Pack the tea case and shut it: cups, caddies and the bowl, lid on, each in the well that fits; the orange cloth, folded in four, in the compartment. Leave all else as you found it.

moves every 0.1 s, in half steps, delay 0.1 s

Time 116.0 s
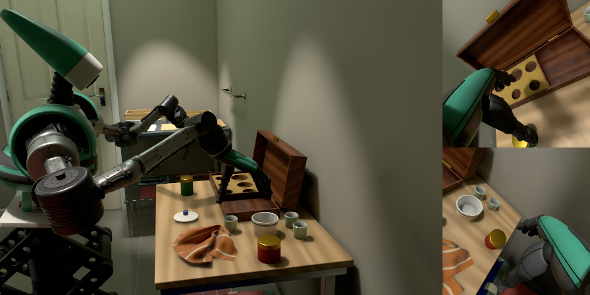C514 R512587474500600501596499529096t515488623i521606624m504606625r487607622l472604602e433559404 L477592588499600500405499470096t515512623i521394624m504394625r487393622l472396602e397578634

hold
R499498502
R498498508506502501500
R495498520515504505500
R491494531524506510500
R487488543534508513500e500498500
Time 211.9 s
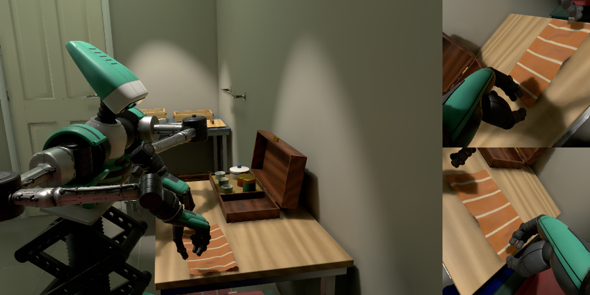C514 R479617464501600500578500562020t515529624i524564625m506564625r490540566l479540560e378571441 L464618520500600500401500514020t515470624i523435625m506436625r490459566l478461559e473566603

Le499490502
hold
hold
hold
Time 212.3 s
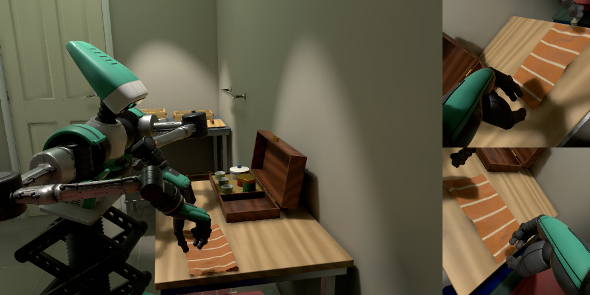C514 R479615465500600500578500562020t515529624i524564625m506564625r490540566l479540560e378570441 L465616521500600500401500514020t515470624i523435625m506436625r490459566l478461559e473564603

hold
R500474500 L506500492500512500500t500506500i500494500m500494500
R501448498 L513502482500524500500t500512500i500489500m500488500
R501440489500504500500 L521504475500534500500t500517500i500484500m500484500
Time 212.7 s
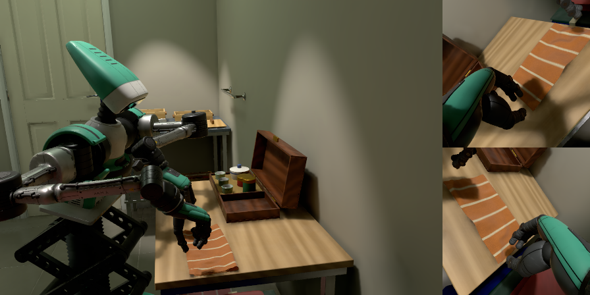C514 R479612464501600500578500562020t515529624i524564625m506564625r490540566l479540560e379570441 L466616519500600500402500520025t515473624i523433625m506433625r490459566l478461559e473564604

R501446480500510500500 L525504472500542500500t500518500i500482500m500482500
R501460476500522500500 L526504470500546500500t500515500i500485500m500486500
R499476475499532502500 L527504469498546499500i500491500m500491500e505504521
R499484475499536502500 L527504469498546499500e504504518
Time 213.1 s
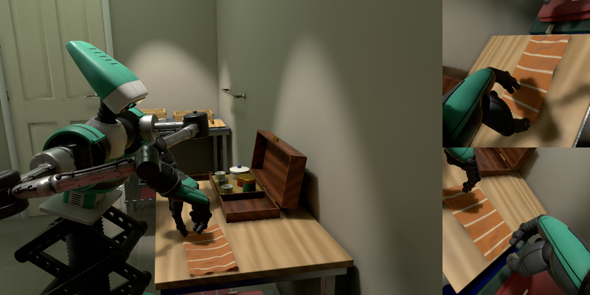C514 R480602460500600500585500553020t515529624i524564625m506564625r490540566l479540560e378570441 L471617513500600501413500549065t515493624i524413626m506413625r490459566l478461559e474566608

R501486471500536500500 L526504470499546502500e504508515
R500488469500536500500 L526504470499546502500
R499488466500538500500e490504502 L527504469498544499500
R499488466500538500500e490506502 L527504469498544499500
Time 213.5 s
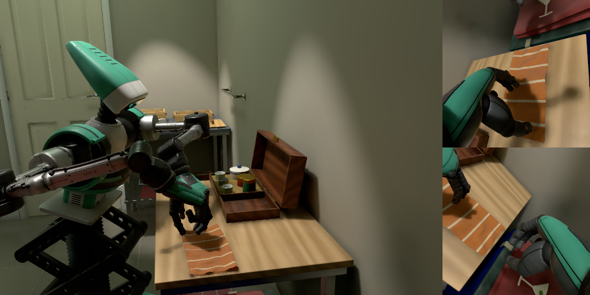C514 R480599454500600500596500527020t515529624i524564625m506564625r490540566l479540560e375570441 L477618507500600501435499576070t515496624i524411626m506411625r490459566l478461559e475568609

R501488467498536499500 L525504468497546501500
R501490467498536499500 L524502470497544501500
R499490466500536500500 L525502472500540500500
R499488466500536500500 L520502479500532500500
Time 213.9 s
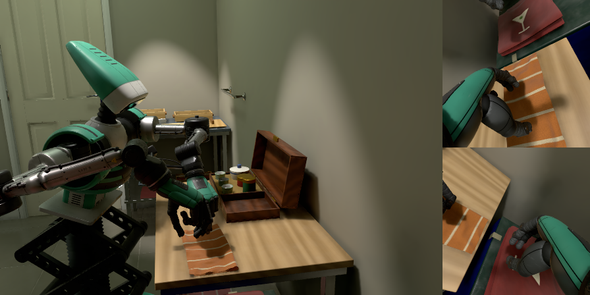C514 R480597446500600500600500499020t515529624i524564625m506564625r490540566l479540560e374570442 L483619500500600500463500593070t515496624i524411626m506411625r490459566l478461559e474572607

R499488466499536502500 L513502484498522499500
R501488467499536502500 L504502493498512499500
R501488467498536499500
R501490471498532499500 L502498501
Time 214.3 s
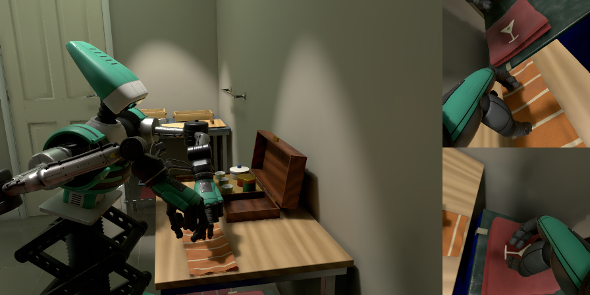C514 R480594438500600501596500472020t515529624i524564625m506564625r490540566l479540560e375569442 L485620497500600500477500597070t515496624i524411626m506411625r490459566l478461559e474573605

R501490476500526500500
R499494484499518502500
R498496490499510502500
R500498496498504499500
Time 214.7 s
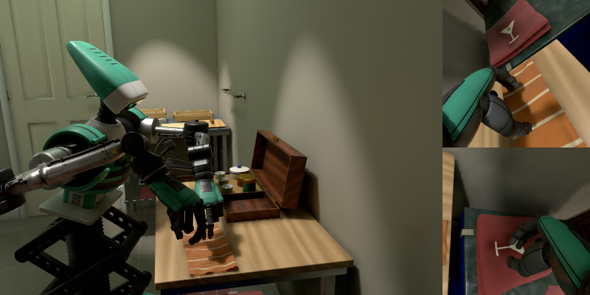C514 R480593434500600500589500455020t515529624i524564625m506564625r490540566l479540560e376569441 L486620497500600500477500597070t515496624i524411626m506411625r490459566l478461559e474573605

hold
R499500502500500500500
hold
L500502500
R500498500 L504520500
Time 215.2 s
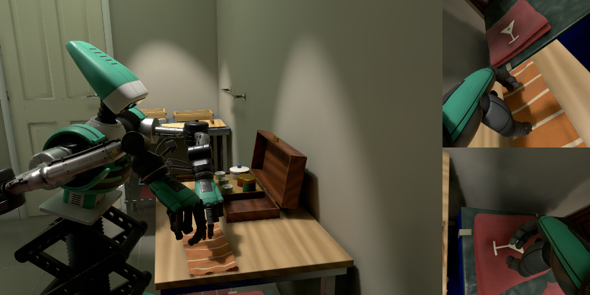C514 R480592433500600500589500454020t515529624i524564625m506564625r490540566l479540560e376569441 L486620497500600500477500597070t515496624i524411626m506411625r490459566l478461559e474573605

L509538500
L507542499
L503538499e499512497
L500536500
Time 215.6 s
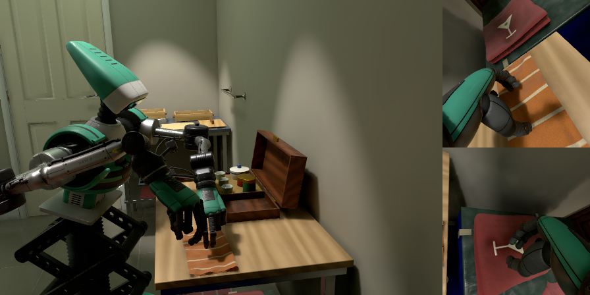C514 R480592433500600500589500454020t515529624i524564625m506564625r490540566l479540560e376569441 L487627497500600500477500597070t515496624i524411626m506411625r490459566l478461559e473577605

L500532500500500500500
L500518500
hold
hold
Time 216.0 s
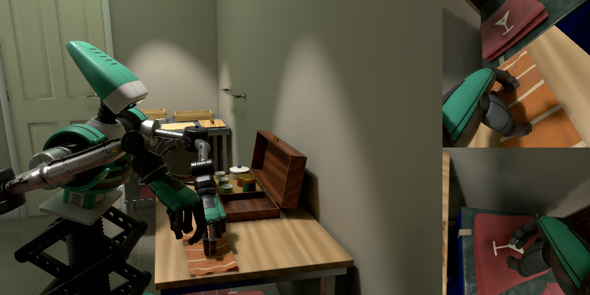C514 R480592433500600500589500454020t515529624i524564625m506564625r490540566l479540560e376569441 L487632497500600499477501597070t515496624i524411626m506411625r490459566l478461559e473579604

hold
Lt500496500i500502500m500503500
Lt500494500i500504500m500505500
hold
Lt500494500i500505500m500505500
Lt500494500i500505500m500505500
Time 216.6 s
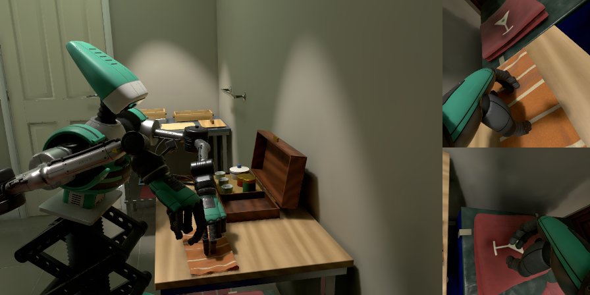C514 R480592433500600500589500454020t515529624i524564625m506564625r490540566l479540560e376569441 L487632497500600500477500597063t515493624i524414625m506415625r490459566l478461559e473579604

Li500505500
Lt500494500i500505500m500505500
Li500505500m500505500
Lt500495500i500505500
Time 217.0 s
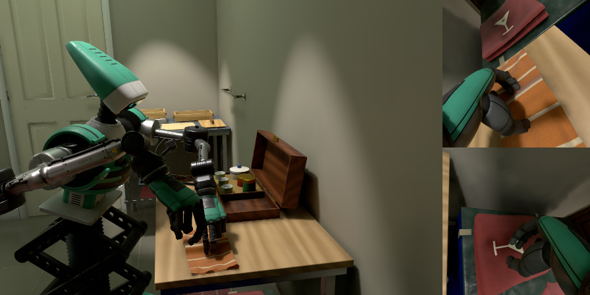C514 R480592433500600500589500454020t515529624i524564625m506564625r490540566l479540560e376569441 L487632497500600500477500597054t515489624i524419625m506420625r490459566l478461559e473579604

Lt500495500i500505500m500504500
Lt500495500i500505500m500504500
Lt500495500i500505500m500504500
Lt500495500i500505500m500504500
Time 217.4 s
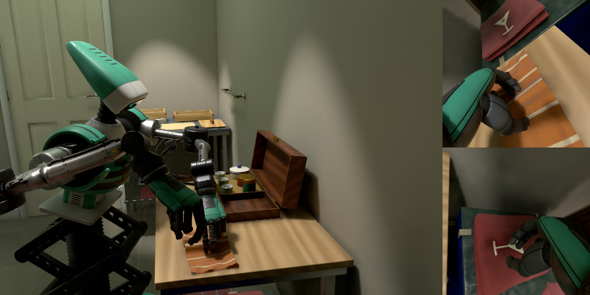C514 R480592433500600500589500454020t515529624i524564625m506564625r490540566l479540560e376569441 L487632497500600500477501597047t515486624i524423625m506425625r490459566l478461559e473579604

Li500505500m500504500
Lt500495500i500505500m500504500
Li500505500m500504500
Lt501495500i500505500m500504500
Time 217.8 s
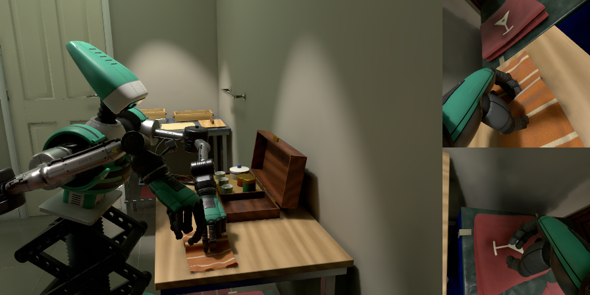C514 R480592433500600500589500454020t515529624i524564625m506564625r490540566l479540560e376569441 L487632497500600500477501597039t514482624i524428625m506429625r490459566l478461559e473579604

Lt501495500i500505500m500504500
Li500505500m500504500
Lt500495500i500505500m500504500
Li500506500m500504500
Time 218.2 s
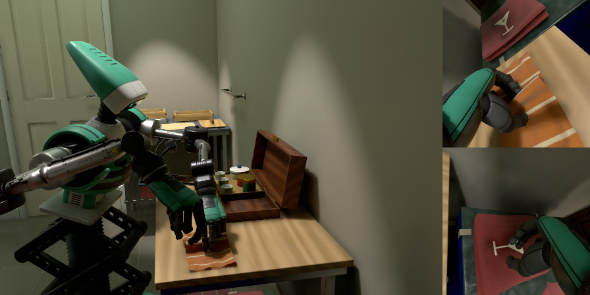C514 R480592433500600500589500454020t515529624i524564625m506564625r490540566l479540560e376569441 L487632497500600499477501597031t515479624i524432626m506434625r490459566l478461559e473579604

Lt500495500i500506500m500504500
Lt500495500i500506500m500504500
Lt500495500i500506500m500504500
Lt500495500i500506500m500504500
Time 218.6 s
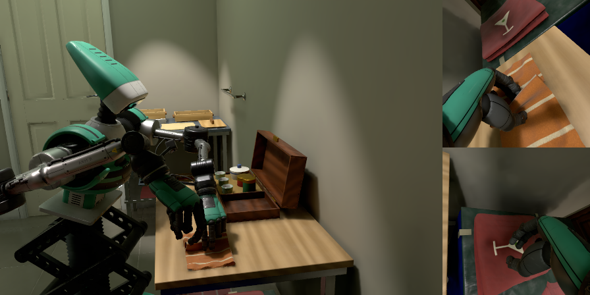C514 R480592433500600500589500454020t515529624i524564625m506564625r490540566l479540560e376569441 L487632497500600499477501597022t515475624i524438626m506438625r490459566l478461559e473579604

Lt500495500i500506499m500504500
Lt500495500i500507499m500504500
Lt500494500i500506500m500504500
Lt500494500m500504500
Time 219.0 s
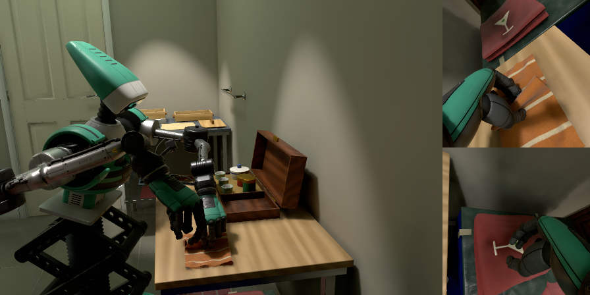C514 R480592434500600500589500454020t515529624i524564625m506564625r490540566l479540560e376569441 L487632497500600500477500597010t515470625i524446625m506444625r490459566l478461559e473579604

Lt500494500i500505500m500505500
Lt501493500i500506499m500505500
Lt501493499m500505500
Lt501497499m500505500
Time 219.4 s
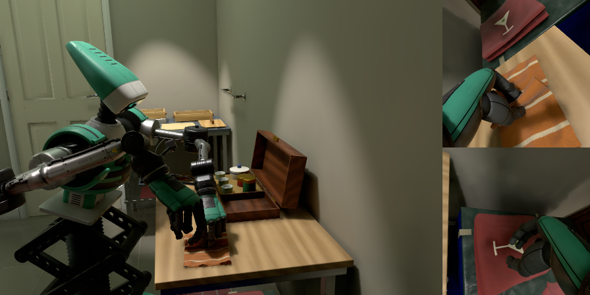C514 R480592434500600500589500454020t515529624i524564625m506564625r490540566l479540560e376569441 L487632497500600500477500597001t514466625i525451625m506448626r490459566l478461559e473579604

Lt501491498i498504499m500503499
Lt502480493i496509496m499508495r500500498l501500498
Lt503470488i495513494m498511492r500500497
L499504502t504468486i495515493m498513492l501500497
L499482502r500500497
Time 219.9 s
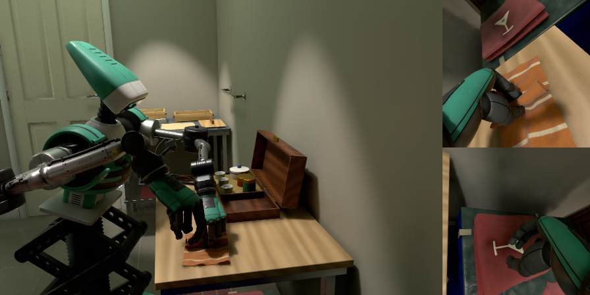C514 R480592433500600500589500454020t515529624i524564625m506564625r490540566l479540560e376569441 L487632497500600500477500597000t514464625i524451625m508450625r490459564l479461558e473579604

L500458500r500500497l501500498
L500438500l500500498
L499430502r500500497l500500498e502464501
L499428502l500500498e501460498
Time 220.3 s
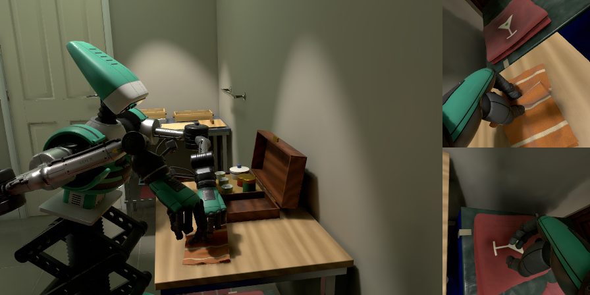C514 R480592433500600500589500454020t515529624i524564625m506564625r490540566l479540560e376569441 L487622497500600500477500597000t514464625i523451625m508450625r490460561l479461555e474573605

L499430502r500499497l500499498e500456500
L497432510500498500500l500499498e501458507
L497438523500494500500r500499498e503464521
L496452538500476500500r500499498l500499499e504464536
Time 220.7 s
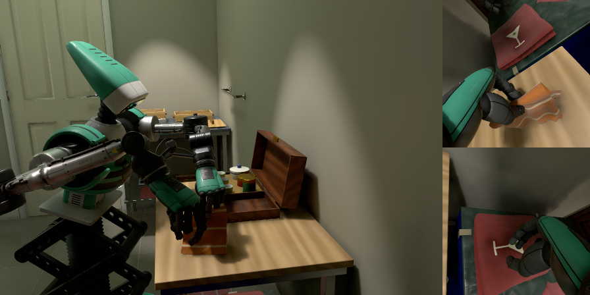C514 R480592433500600500589500454020t515529624i524564625m506564625r490540566l479540560e376569441 L487607498500600500476500597000t514464625i523451625m508450625r490459558l479460552e474565607

L495468551502456501500l500499499e504460542
L492480561501448503500r499499499e502462550
L491488567500448500500r499499499l500499499
L491492572500446500500
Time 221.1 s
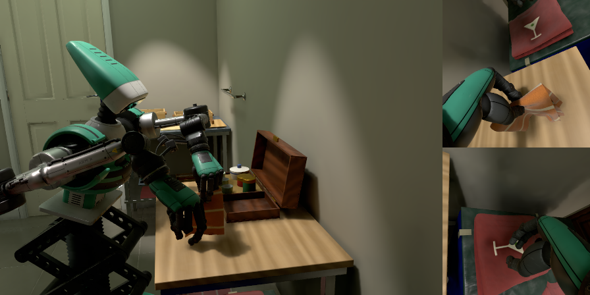C514 R480592433500600500589500454020t515529624i524564625m506564625r490540566l479540560e376569441 L485600510500600499447500585000t514464625i523451625m508450625r490458556l478459551e474557618

L492492574502446501500
L492492574502446501500r500499500
L492490574502446501500e492470534
L492490574502446501500e491472527
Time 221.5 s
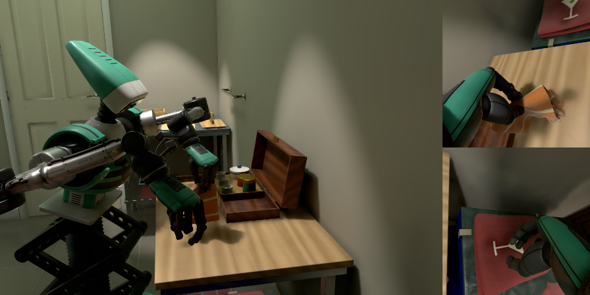C514 R480592433500600500589500454020t515529624i524564625m506564625r490540566l479540560e376569441 L483599526500600499417501556000t513464625i523451625m508449625r490457556l478458551e473551627

L493492572502448501500e492478525
L493492572502448501500e489470521
L490492573504446502500e486466520
L491490572504446502500e487472516
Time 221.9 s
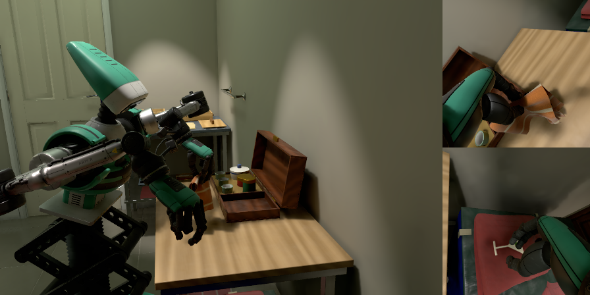C514 R480592433500600500589500454020t515529624i524564625m506564625r490540566l479540560e376569441 L482597542500600499402501520000t513464624i522451625m508449625r490457556l478458551e471545633

Re503502499 L491492567502450501500
L494494553502462501500i496515493
L497498537504474502500
L498496517504486502500
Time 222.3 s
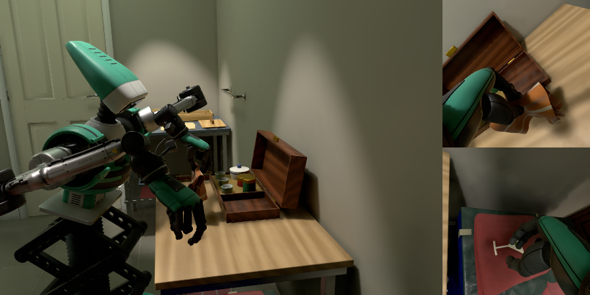C514 R480592433500600500589500454020t515529624i524564625m506564625r490540566l479540560e377570441 L480595555500600499401500487000t513464624i524452625m508449625r490457556l478458551e469543636

L497498505t505469487m496514492
hold
hold
Lm496515492
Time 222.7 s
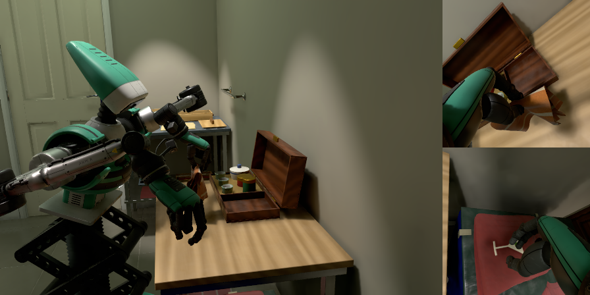C514 R480592433500600500589500454020t515529624i524564625m506564625r490540566l479540560e377570441 L479595556500600500401500483000t513463625i525453625m509449626r490457556l478458551e469543636

Lt505469486
L500500500
hold
hold
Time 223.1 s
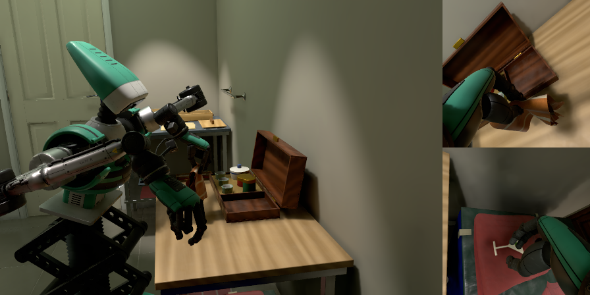C514 R480592433500600500589500454020t515529624i524564625m506564625r490540566l479540560e377570441 L480595556499600500401500483000t512463624i525453625m507449626r490457556l478458551e469543636

hold
hold
hold
hold
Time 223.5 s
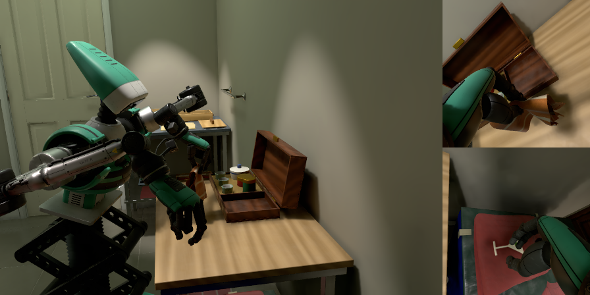C514 R480592433500600500589500454020t515529624i524564625m506564625r490540566l479540560e377570441 L480595556499600500401499483000t512463624i525454624m507449626r490457556l478458551e469543636

hold
hold
hold
hold
